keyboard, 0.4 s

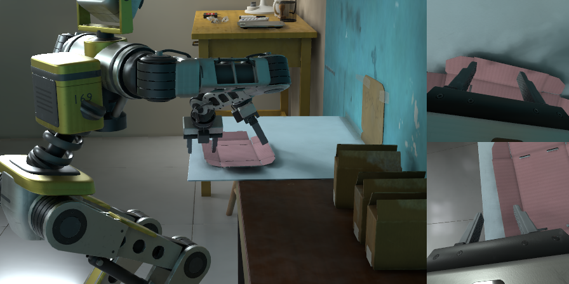R -42 593 2008, -5 82 57, 100 0 9, 59. L 139 584 2097, 46 89 4, 9 0 -100, 80. Base. Camera 631, 0 28 96, 100 1 0

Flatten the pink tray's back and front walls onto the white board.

R> d8 r54 s41 z25 L> a38 r43 w33
